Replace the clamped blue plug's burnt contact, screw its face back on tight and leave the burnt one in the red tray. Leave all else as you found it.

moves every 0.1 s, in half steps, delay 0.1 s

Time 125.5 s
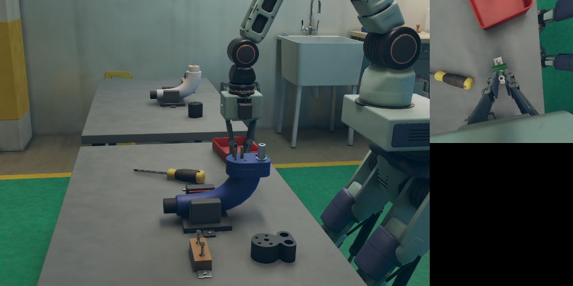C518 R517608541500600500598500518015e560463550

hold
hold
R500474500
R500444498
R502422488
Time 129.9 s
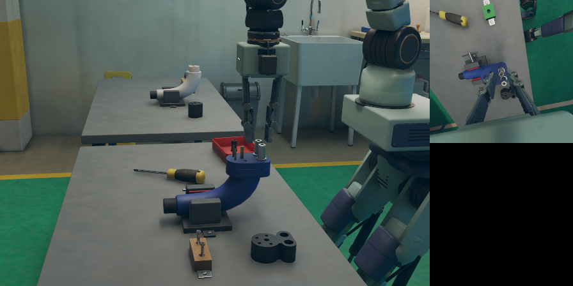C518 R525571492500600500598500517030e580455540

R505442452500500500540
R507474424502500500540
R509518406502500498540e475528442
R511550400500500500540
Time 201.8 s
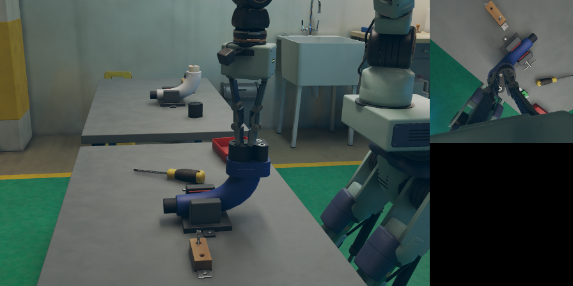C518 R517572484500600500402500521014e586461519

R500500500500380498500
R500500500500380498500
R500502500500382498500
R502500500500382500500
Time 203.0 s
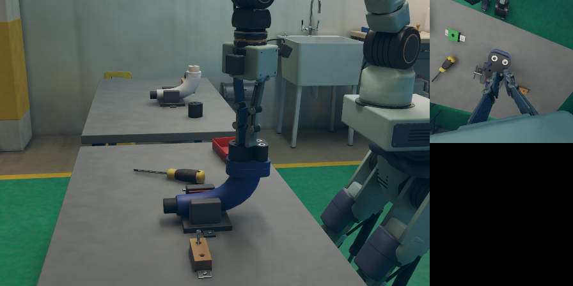C518 R517572484500600500577500436014e575459532

R502500500500382500500
R500500500500382498500
R500500500500382498500
R500500500500382500500
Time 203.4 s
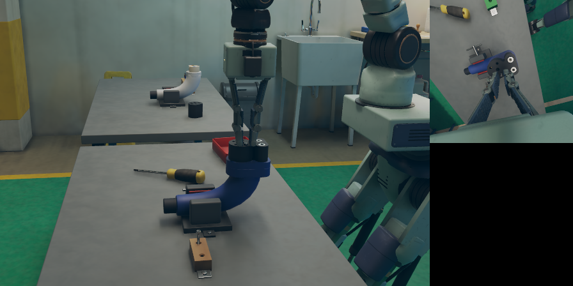C518 R517572484500600500598500520014e572459536

R502500500498380500500
R500502500498382500500
R500502500500382500500e486504514
R500502500500390500500
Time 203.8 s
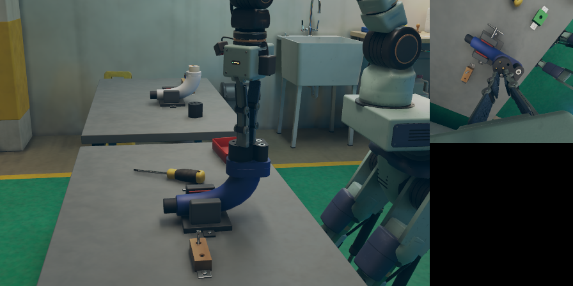C518 R517573484500600500546500589014e568460541

R500502498500430500500
R498502502500476500500
R500502500
hold
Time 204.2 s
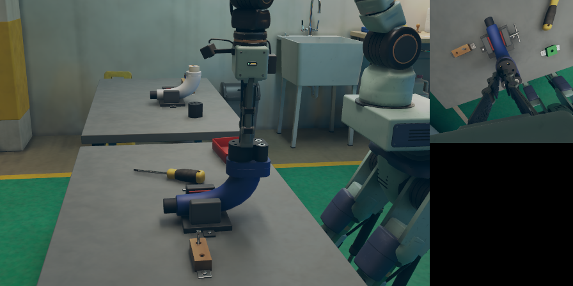C518 R517573484500600500494500600014e566461543

R500502500500510500486
R500502500500550500500
R500502500500594500500
R500502500500616500500
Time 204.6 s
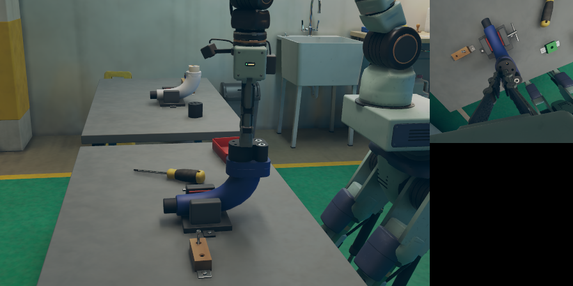C518 R517573484500600500510500600008e567460542

R500502500500620500500
R500500500500620500500
R500500500500620500500
R500500500500618500500
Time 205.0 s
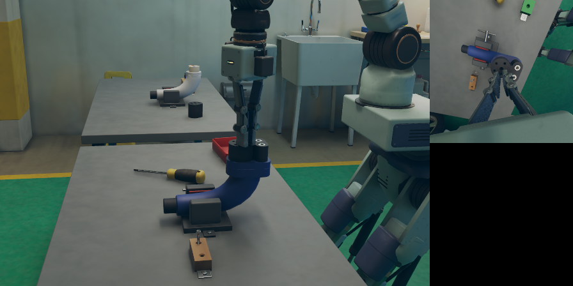C518 R517573484500600500583500556008e570459538

R500500500500618500500
R498500500502618500500
R498500500502620500500
R498500500500620502500
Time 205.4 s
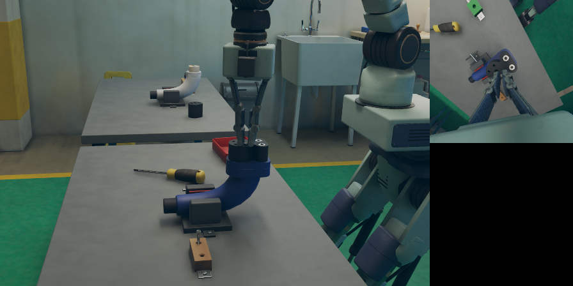C518 R518573484500600500596500471008e574459534

R498500500500618502500
R498500500500618500500
R498500500500618500500
R500500502500618502500e522502476
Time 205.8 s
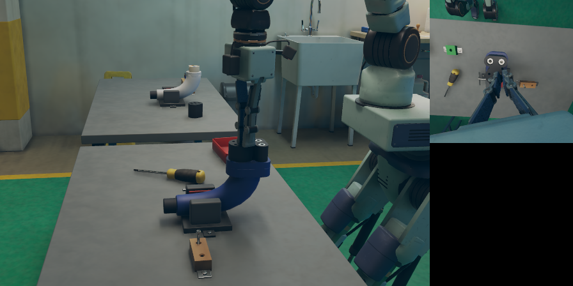C518 R517573484501600500538500407008e577459530

R500500502500620502500
R500500500502620502500
R500500500502618500500
R500500500500618502500
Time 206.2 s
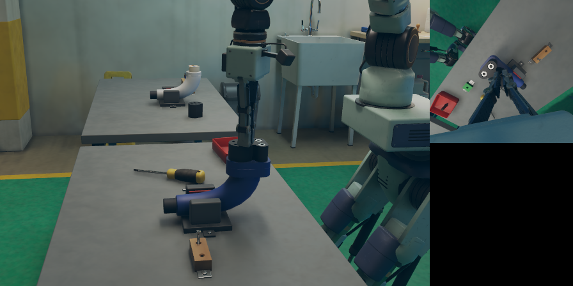C518 R517573484500600500452500412008e581460525

R500500500498620502500
R500500498500620502500
R498498498500618500500
R498498498500618502500
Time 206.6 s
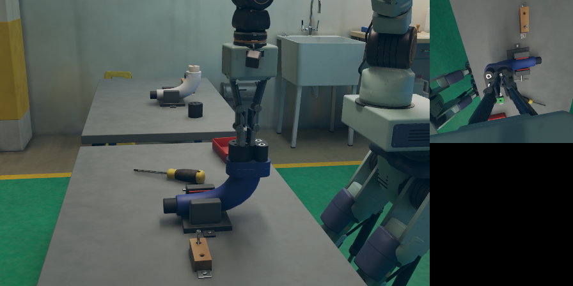C518 R518573484500600500402500483008e584461521

R498498500500618502500
R498498500500620502500
R496498500500610502500
R498498502500568502500
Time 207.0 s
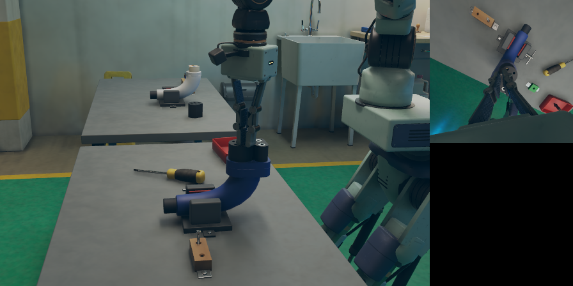C518 R518573484501600500425501566008e588463516

R498498502500524502500
hold
hold
hold
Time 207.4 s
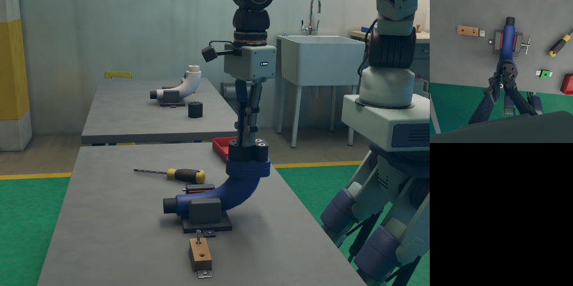C518 R518573484500600500448500585008e589463514

R500498502502456500510
R500496502502412500507
R500498502500394498500
R502502500500392498500
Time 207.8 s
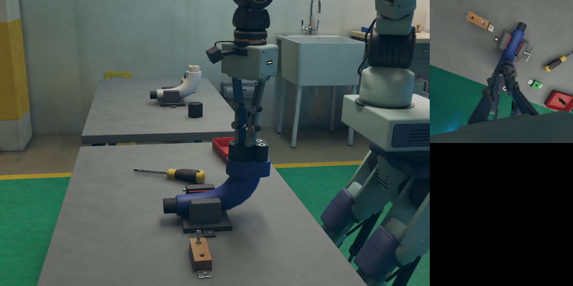C518 R517573484500600500418500557015e588462516

R500502498500394500500
R500502500500402500500
R500500500500440500500
R502500500500478500500
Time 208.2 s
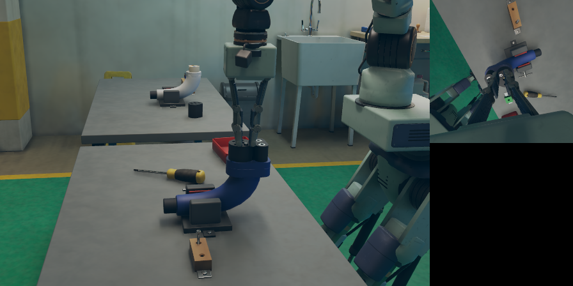C518 R517573484500600500401500487015e584461521

hold
hold
R500500500500540500485
R500500500500578500500e514508478
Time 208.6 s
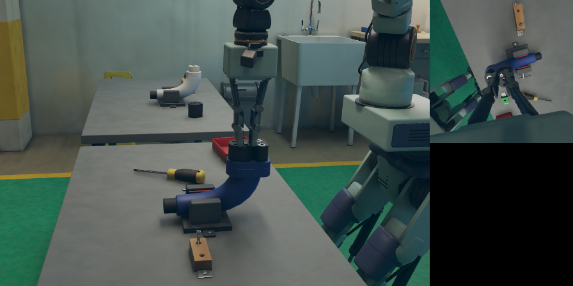C518 R518573484500600500401500487015e584460522

R502500498500592500500
R500500498500592500500
R500500500500592500500
R500500500500586502500
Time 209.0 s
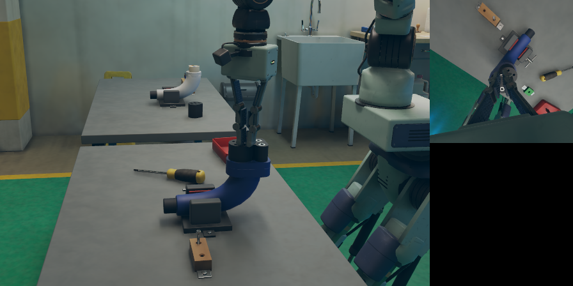C518 R518573484500600500415500552008e587462517

R500500500500554502500
R502500500500520500500
hold
hold
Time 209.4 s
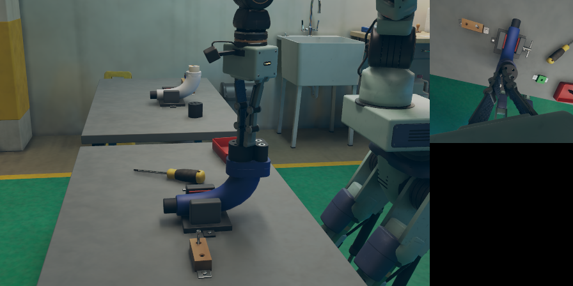C518 R518573484500600500436500577008e589463514

hold
R502500500500500500510
R502500500500500500508
hold
hold
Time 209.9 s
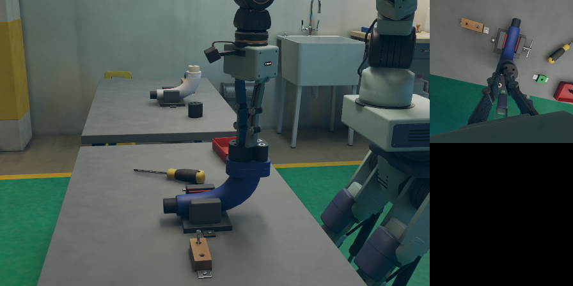C518 R518573484500600500436500577016e589463514

R498486500500494500500
R496462496500484500500
R494438490500464500508
R490426484500438500500
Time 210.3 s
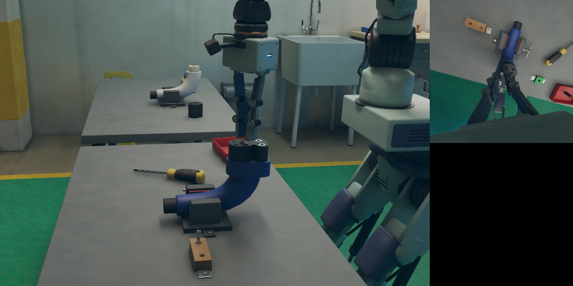C518 R517568483500600500430500571016e590462516

R482436472500416498500
R469460456502402498500
R461488441502394500500
R457506433500392500500
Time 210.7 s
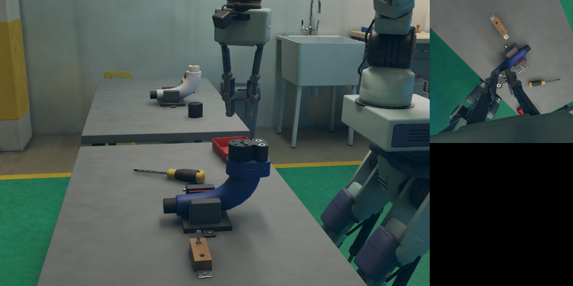C518 R512556476500600501401500514024e586461519

R455514431500392498500
R453518429500392498500
R455524431498392500500
R459530437498392500500
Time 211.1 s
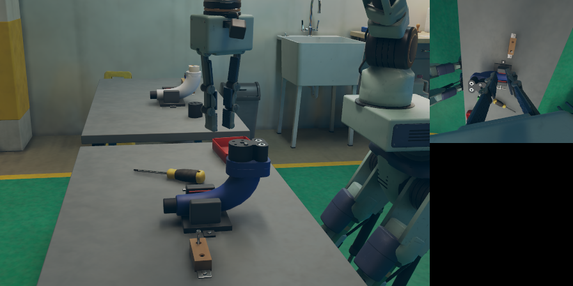C518 R503559460500600501422501438024e573472512

R467548450498394500500
R478578466498394500500
R486602480498392500500e472542486
R492614488498394500500e474540488
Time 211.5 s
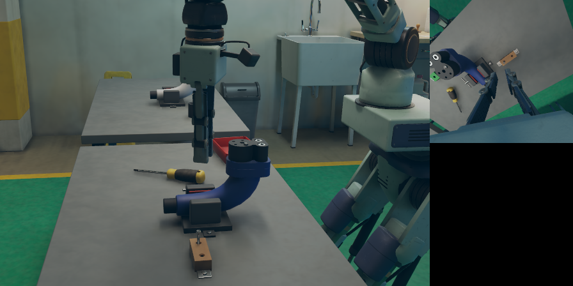C518 R497572451500600500490500400024e562484507

R496610492500402500500
R496594494500416500500
R498576494498432500500
R498554496498450500500
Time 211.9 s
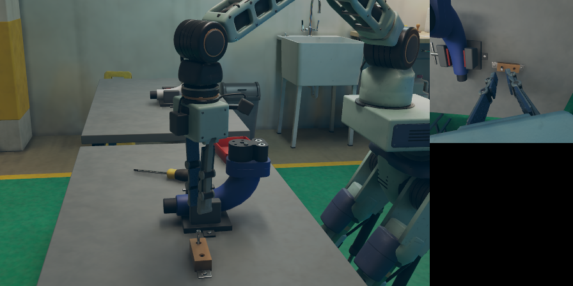C518 R495594449500600501556500417024e556494505

R498530500500470502500
R500512498500488502500
R502502498
hold
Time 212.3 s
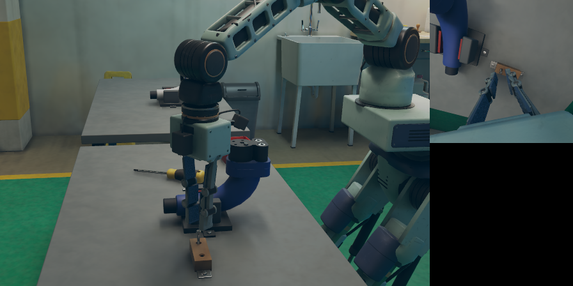C518 R495600448500600500571500429024e554498505

hold
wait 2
R500518502500500498500
R500534504500498498476
R498528502
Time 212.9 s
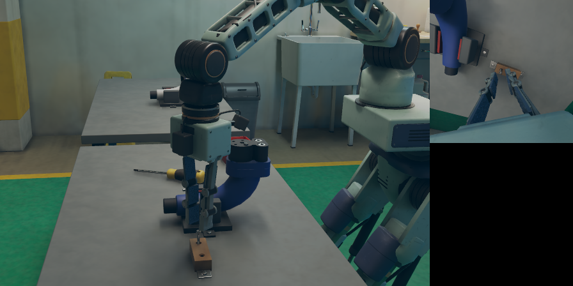C518 R495601449500600500570500429024e553498505

R500508500
hold
hold
hold
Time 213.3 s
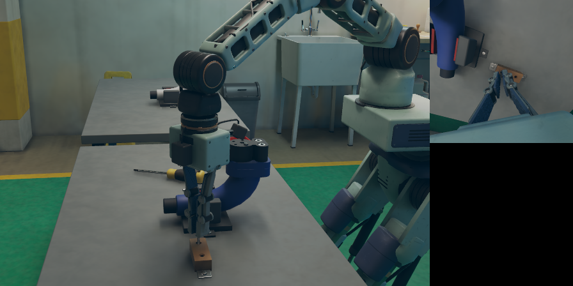C518 R495605449500600500571500430008e552500504

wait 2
R500500498500502500500
R502498498
R502480498
R500460500498496502500
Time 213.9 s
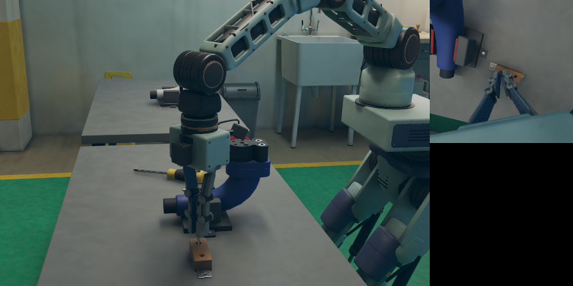C518 R495605449500600500570500429008e553500504

R502446504500482500500
R504440508500466500500
R504424512500448500500
R508408518500432498500
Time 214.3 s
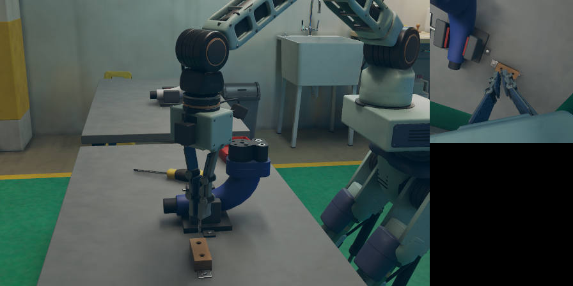C518 R496594449500600499579500439008e554493507

R514402532502416498500
R521408546502404498500
R529418558500398498500
R533430568500398498500
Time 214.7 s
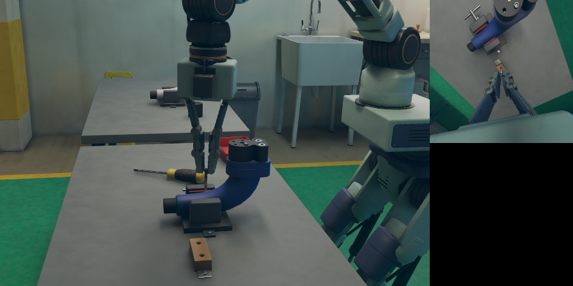C518 R499574456500600499600500496008e557480517

R535436572500398498500
R535438572502398498500
R535438572502398498500
R535442570502398498500
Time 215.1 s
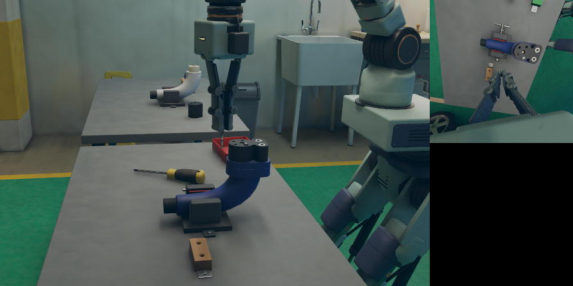C518 R506559471500600499574501567008e563466534

R535454568500396498500
R531476564500398498500
R525512550500410498500
R516544534500426500500
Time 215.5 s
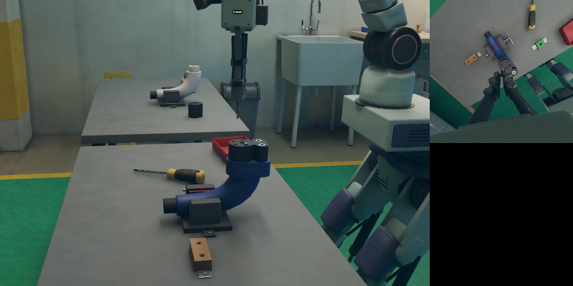C518 R513549486500600500507500600008e572457547

R508552520502444500500
R506542512500462500500
R504524506500482500500e498500498
Re502498494
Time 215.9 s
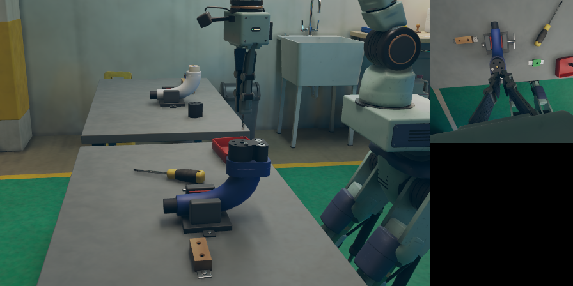C518 R516559491500600500463500593008e571456551

R500498500500500500500
hold
R500500500
hold
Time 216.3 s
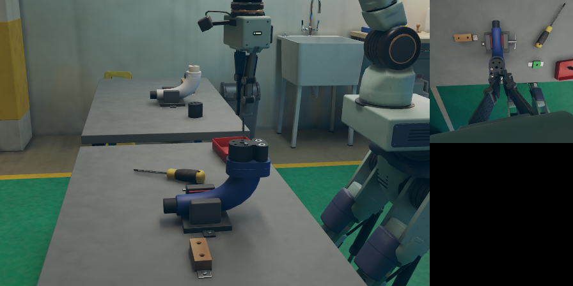C518 R516560492500600500462500592008e572456550

hold
hold
R500510500
R500520500500498502500
R500520500
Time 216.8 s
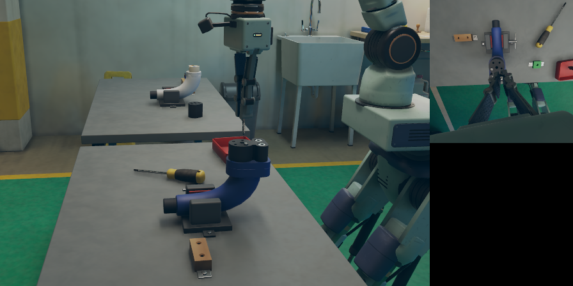C518 R516561492500600500462500592008e571456550

R500516500
R500516500
R500516500
hold
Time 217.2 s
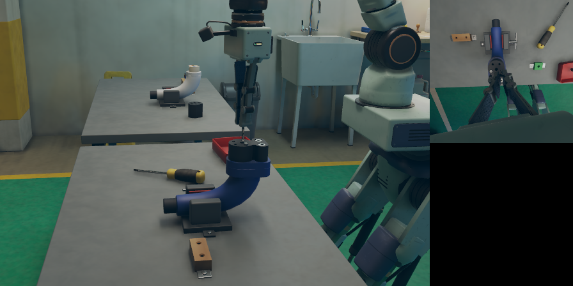C518 R516565492499600500461499592008e570457549

hold
hold
hold
R500514500
R500530500
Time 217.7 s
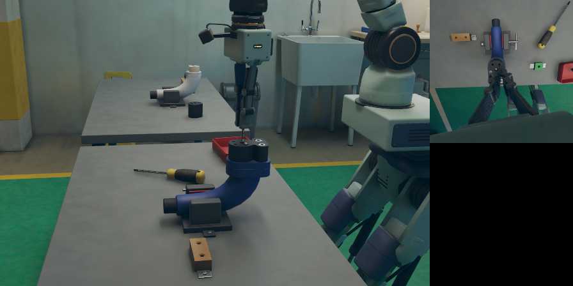C518 R516566492499600500461500592008e570457549

R500536500
R500532500
R502520502
hold
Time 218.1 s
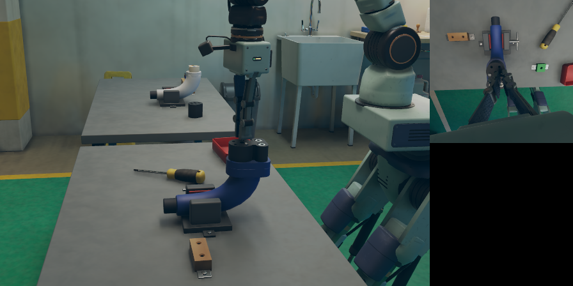C518 R516572492499600500461499592008e567459548

hold
R500504500500550500500
R500502500500598500500
R500502500500618500500
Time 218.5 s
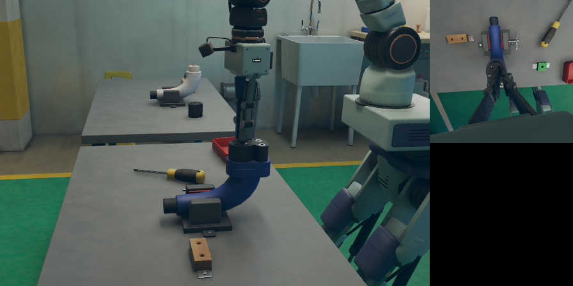C518 R516572492499600500474500597008e568459548

R500502500500618500500
R500502498500618500500
R498502498502620500500
R498502498500618500500
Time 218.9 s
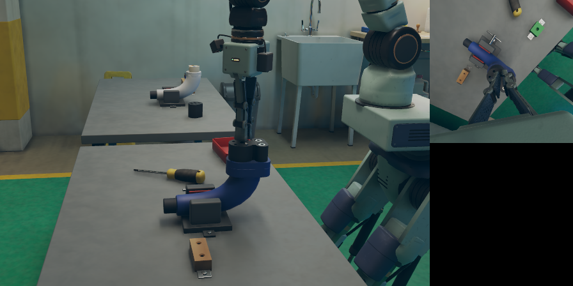C518 R516572491499600500557500582008e571458543

R498502498500620500500
R498502498500618500500
R498502498500618500500
R496502500500618502500
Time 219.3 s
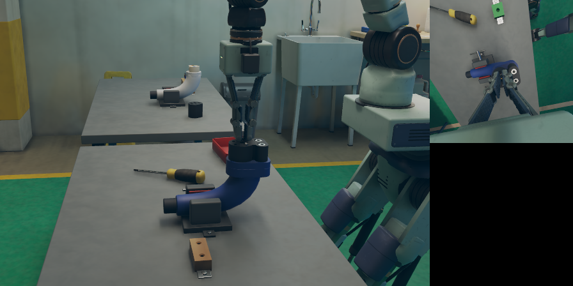C518 R516572491500600501600499508008e573458539

R496502500500618502500
R496502500500620500500
R496502500500620500500
R496502500500618502500
